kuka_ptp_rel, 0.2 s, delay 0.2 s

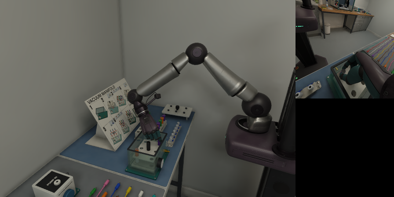R joints -5 53 22 76 11 85 -105, 442 198 98, -28 -26 -92, -67 75 -1, 5, tips 16 32 124, 16 59 126, 7 45 62, -10 43 56, -22 42 51. Torso joints 722. Base. Camera 112 912 643, 44 -81 -39, -88 -48 -1

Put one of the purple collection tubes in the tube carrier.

PTP_REL {A1 0.44, A2 -1.97, A3 0.12, A4 0.84, A5 0.58, A6 -0.17, A7 0.96}
GRIP(12.1)
SET_thumb({thumb_x -0.2, thumb_y -1.7, thumb_z 0.1})
SET_index({index_x -0.5, index_y 1.4, index_z 0.2})
